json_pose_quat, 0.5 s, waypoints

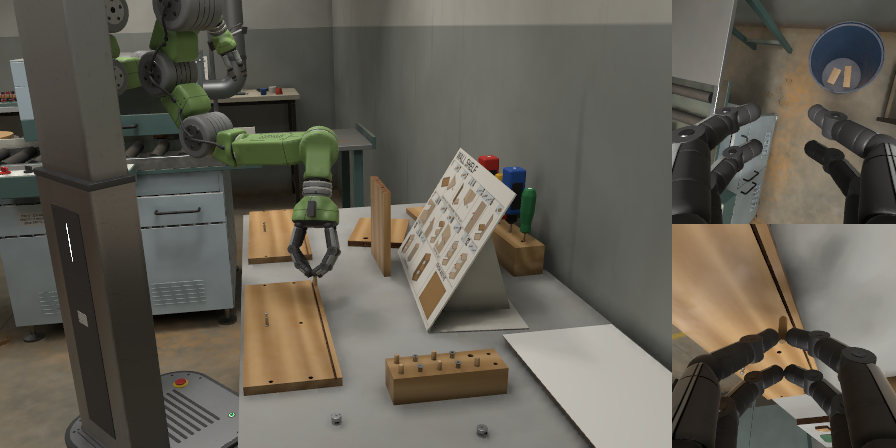R 52 -577 87, -35 -23 -91, 53 -85 1, 5, tips 18 -11 146, 18 9 145, -18 7 145, -18 -8 145. L 598 290 413, 49 9 -87, -45 -83 -34, 40, tips 18 28 147, 18 -28 147, -18 -27 147, -18 28 147. Base. Camera -747 -1374 553, 70 64 -31, 67 -74 -3
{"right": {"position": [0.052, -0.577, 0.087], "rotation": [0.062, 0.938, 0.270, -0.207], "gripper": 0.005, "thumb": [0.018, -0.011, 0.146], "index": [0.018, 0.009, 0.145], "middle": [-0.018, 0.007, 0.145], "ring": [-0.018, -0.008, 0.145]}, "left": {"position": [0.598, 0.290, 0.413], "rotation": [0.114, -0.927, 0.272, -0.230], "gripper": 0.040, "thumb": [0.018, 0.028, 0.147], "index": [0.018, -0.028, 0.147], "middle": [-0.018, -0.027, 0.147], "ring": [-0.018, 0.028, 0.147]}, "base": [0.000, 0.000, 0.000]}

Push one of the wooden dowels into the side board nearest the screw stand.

{"right": {"position": [0.070, -0.528, 0.078], "rotation": [0.077, 0.914, 0.344, -0.201], "gripper": 0.000, "thumb": [0.018, -0.010, 0.146], "index": [0.018, 0.007, 0.144]}}
